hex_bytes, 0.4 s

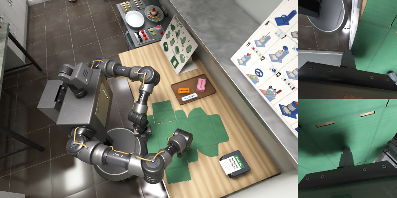R 53 1165 412, -29 89 36, -95 -21 -25, 0. L -134 1166 439, -1 100 0, 99 1 15, 0. Base. Camera 1183, -7 84 54, 100 9 0

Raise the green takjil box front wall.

800800800800800800FFF80D87F67268C6C47FBFF4800800800
